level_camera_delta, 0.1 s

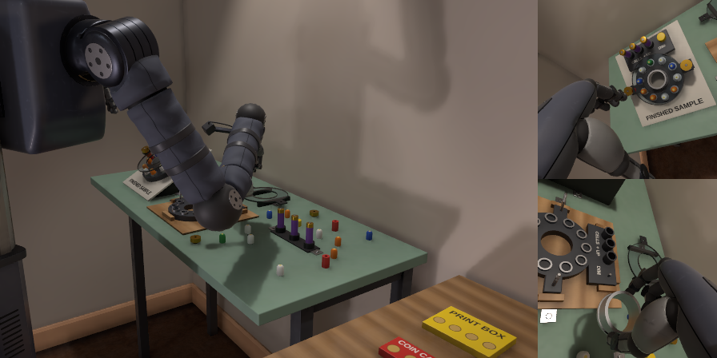R -66 405 1300, 0 100 0, -9 0 100, 34, tips 15 12 124, 16 76 125, 6 45 62, -11 42 56, -22 41 51. L -518 253 1527, 0 100 0, -66 1 -75, 96, tips 15 12 123, 21 -106 124, 4 -106 125, -13 -107 122, -28 -104 102. Base. Camera 526, 0 29 96, 100 -1 0

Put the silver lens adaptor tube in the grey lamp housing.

R455508524500496500485t501519497i502482496m500499501r500500500l501499500 L500500500 B500500500
